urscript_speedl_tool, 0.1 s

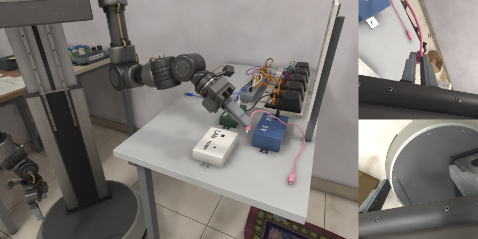R -611 786 705, 0 100 -1, -34 0 94, 110. L 156 307 529, 66 56 -50, 5 -69 -72, 10. Base. Camera 1239, -2 48 87, 100 4 0

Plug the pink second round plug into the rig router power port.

speedl(in_tool([0.000, 0.000, 0.000, 0.00, 0.00, 0.00]), a=5) # right
rq_move(0) # right
speedl(in_tool([-0.046, -0.032, -0.102, -0.46, 0.08, 0.97]), a=5) # left
rq_move(255) # left
set_base([0.000, 0.000, 0.00])
